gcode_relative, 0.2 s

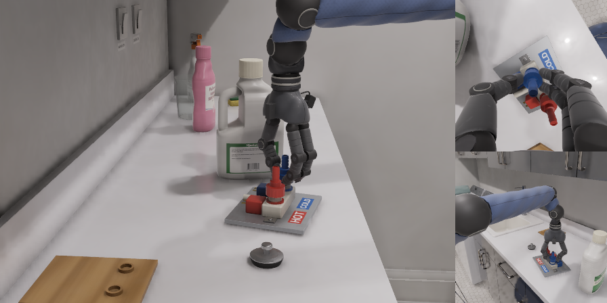R 764 -413 78, -1 0 -100, -83 55 1, 27, tips 0 -25 176, 15 24 178, -15 25 178. Base. Camera 506 693 469, 31 -90 -29, -94 -33 0

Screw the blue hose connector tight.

G91 G1 X-0.3 Y-0.3 Z0.5 A-0.2 B-0.3 C-20.6 S11.9
